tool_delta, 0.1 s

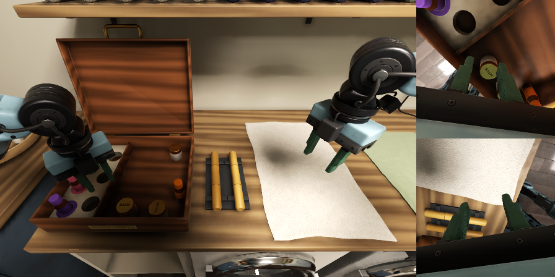R 258 306 273, 0 100 0, 43 0 -90, 50. L -268 372 255, 0 100 0, 75 1 66, 37. Base. Head 0 42. Camera 503, 0 67 74, 100 0 0

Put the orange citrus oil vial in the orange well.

R500500500 L472544501499500500500 B500500500
